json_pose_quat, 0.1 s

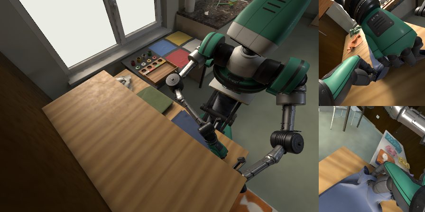R 441 138 108, -2 0 -100, 4 100 0, 0, tips 20 43 123, 22 58 127, 8 54 126, -12 47 122, -28 50 110. L 556 135 111, 0 -1 -100, 4 100 -1, 0, tips 15 -42 125, 22 -54 127, 3 -52 125, -12 -47 122, -28 -49 109. Base. Camera 816 94 949, -41 -41 -81, -65 76 -6
{"right": {"position": [0.441, 0.138, 0.108], "rotation": [0.008, -0.020, -1.000, 0.001], "gripper": 0.000, "thumb": [0.020, 0.043, 0.123], "index": [0.022, 0.058, 0.127], "middle": [0.008, 0.054, 0.126], "ring": [-0.012, 0.047, 0.122], "little": [-0.028, 0.050, 0.110]}, "left": {"position": [0.556, 0.135, 0.111], "rotation": [0.002, -0.018, -1.000, 0.004], "gripper": 0.000, "thumb": [0.015, -0.042, 0.125], "index": [0.022, -0.054, 0.127], "middle": [0.003, -0.052, 0.125], "ring": [-0.012, -0.047, 0.122], "little": [-0.028, -0.049, 0.109]}, "base": [0.000, 0.000, 0.000]}

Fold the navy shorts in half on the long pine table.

{"right": {"position": [0.441, 0.138, 0.109], "rotation": [0.007, -0.020, -1.000, 0.001], "thumb": [0.021, 0.080, 0.099], "index": [0.019, 0.029, 0.112], "middle": [0.005, 0.040, 0.118]}, "left": {"thumb": [0.022, -0.087, 0.096], "index": [0.018, -0.024, 0.112], "middle": [0.005, -0.041, 0.118], "little": [-0.028, -0.050, 0.109]}, "base": [0.000, -0.007, 0.000]}
